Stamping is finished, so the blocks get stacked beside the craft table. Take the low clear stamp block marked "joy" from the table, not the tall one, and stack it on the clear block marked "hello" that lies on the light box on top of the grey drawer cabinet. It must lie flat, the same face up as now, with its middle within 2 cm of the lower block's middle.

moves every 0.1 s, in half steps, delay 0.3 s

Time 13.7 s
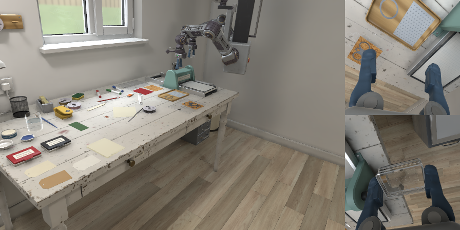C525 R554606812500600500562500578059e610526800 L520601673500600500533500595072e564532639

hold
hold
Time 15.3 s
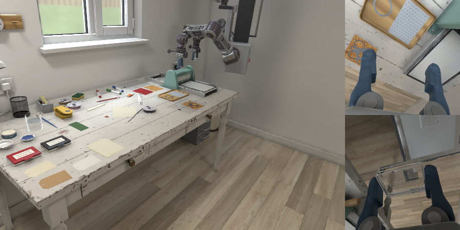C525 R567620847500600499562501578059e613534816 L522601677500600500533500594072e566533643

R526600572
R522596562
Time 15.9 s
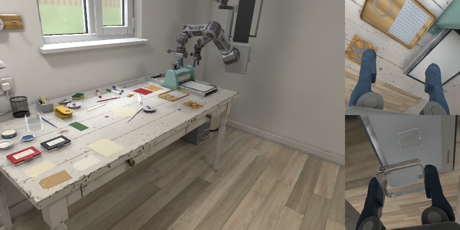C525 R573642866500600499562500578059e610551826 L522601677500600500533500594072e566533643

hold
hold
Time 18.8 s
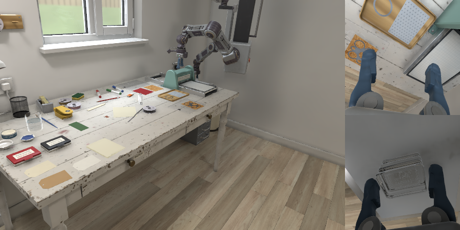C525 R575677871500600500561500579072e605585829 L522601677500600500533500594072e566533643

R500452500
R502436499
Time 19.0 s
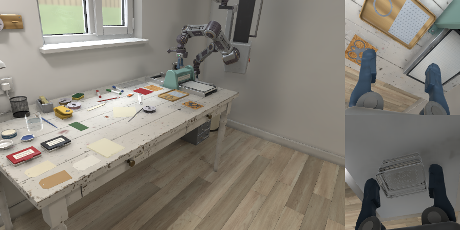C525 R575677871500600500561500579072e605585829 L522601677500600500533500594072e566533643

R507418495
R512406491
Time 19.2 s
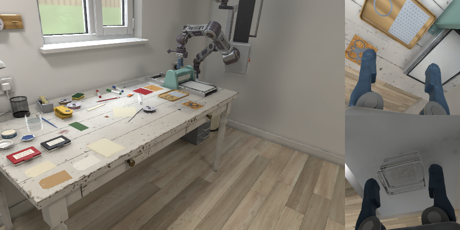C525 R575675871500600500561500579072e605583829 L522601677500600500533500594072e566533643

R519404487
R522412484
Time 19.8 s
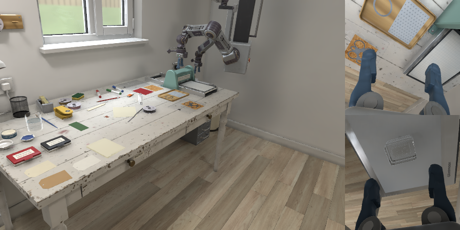C525 R578653869499600501561500579072e610560830 L522601677500600500533500594072e566533643

hold
hold
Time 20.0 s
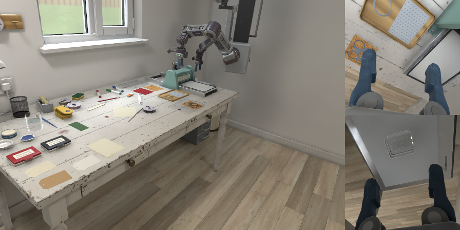C525 R579649868499600501561500579072e612555829 L522601677500600500533500594072e566533643

hold
hold
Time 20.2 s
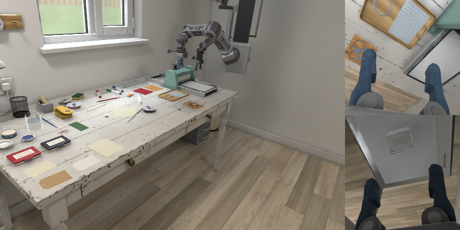C525 R580649867500600500561500579072e612555829 L522601677500600500533500594072e566533643

hold
hold
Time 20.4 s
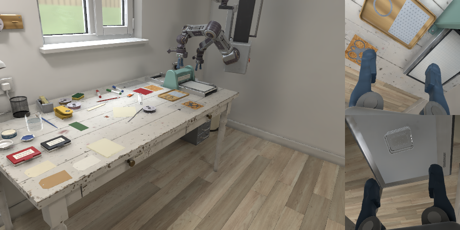C525 R580648867500600500561500579072e612554829 L522601677500600500533500594072e566533643

hold
hold
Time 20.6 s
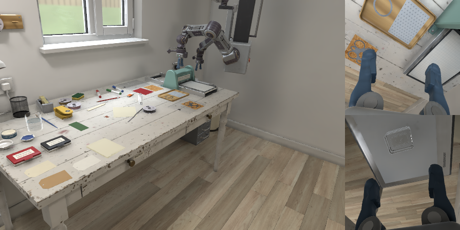C525 R580648867500600500561500579072e612554829 L522601677500600500533500594072e566533643

hold
hold
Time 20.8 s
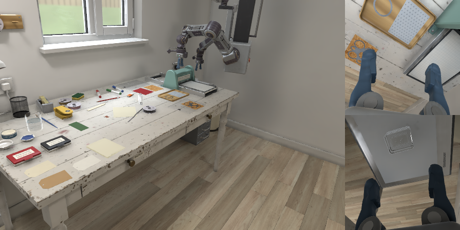C525 R580648867500600500561500579072e612554829 L522601677500600500533500594072e566533643

hold
hold
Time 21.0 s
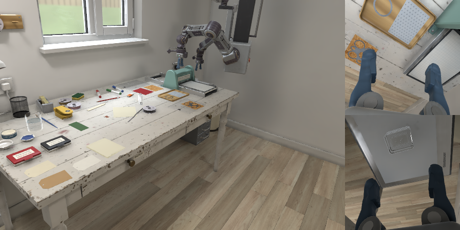C525 R580648867500600500561500579072e612554829 L522601677500600500533500594072e566533643

done
